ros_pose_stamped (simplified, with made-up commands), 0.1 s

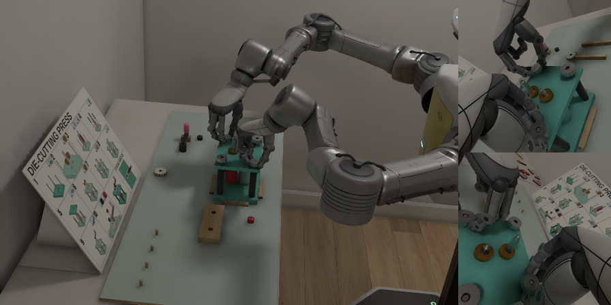R 667 -43 139, -1 -1 -100, 65 76 -2, 19, tips 16 33 134, 26 69 136, 6 68 135, -11 44 68. L 581 76 139, 0 2 -100, -82 57 1, 21, tips 15 -32 134, 26 -70 136, 6 -67 135, -11 -44 70. Base. Camera 561 1414 958, 6 -86 -51, -99 -10 5
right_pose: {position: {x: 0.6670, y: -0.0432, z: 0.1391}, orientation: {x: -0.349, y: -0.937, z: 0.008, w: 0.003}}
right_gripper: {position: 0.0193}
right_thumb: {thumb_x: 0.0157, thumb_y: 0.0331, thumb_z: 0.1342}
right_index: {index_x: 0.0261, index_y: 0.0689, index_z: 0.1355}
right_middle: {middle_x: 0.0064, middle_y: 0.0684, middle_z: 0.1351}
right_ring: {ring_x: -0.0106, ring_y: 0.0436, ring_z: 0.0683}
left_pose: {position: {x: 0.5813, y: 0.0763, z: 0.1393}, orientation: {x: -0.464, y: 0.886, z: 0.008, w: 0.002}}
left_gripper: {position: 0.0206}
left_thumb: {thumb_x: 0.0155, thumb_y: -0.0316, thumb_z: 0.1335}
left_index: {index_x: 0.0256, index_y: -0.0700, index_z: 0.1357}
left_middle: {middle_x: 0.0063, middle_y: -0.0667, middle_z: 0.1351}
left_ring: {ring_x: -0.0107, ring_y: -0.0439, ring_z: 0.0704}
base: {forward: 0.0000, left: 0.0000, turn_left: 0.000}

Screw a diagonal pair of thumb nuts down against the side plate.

right_pose: {position: {x: 0.6663, y: -0.0419, z: 0.1401}, orientation: {x: -0.547, y: -0.837, z: 0.002, w: 0.003}}
right_gripper: {position: 0.0043}
right_thumb: {thumb_x: 0.0175, thumb_y: 0.0514, thumb_z: 0.1286}
right_index: {index_x: 0.0240, index_y: 0.0577, index_z: 0.1328}
right_middle: {middle_x: 0.0059, middle_y: 0.0584, middle_z: 0.1322}
right_ring: {ring_x: -0.0106, ring_y: 0.0436, ring_z: 0.0659}
left_pose: {position: {x: 0.5815, y: 0.0764, z: 0.1395}, orientation: {x: -0.257, y: 0.966, z: 0.004, w: 0.001}}
left_gripper: {position: 0.0045}
left_thumb: {thumb_x: 0.0160, thumb_y: -0.0470, thumb_z: 0.1298}
left_index: {index_x: 0.0240, index_y: -0.0607, index_z: 0.1331}
left_middle: {middle_x: 0.0063, middle_y: -0.0582, middle_z: 0.1322}
left_ring: {ring_x: -0.0107, ring_y: -0.0439, ring_z: 0.0680}
base: {forward: 0.0000, left: -0.0001, turn_left: 0.000}
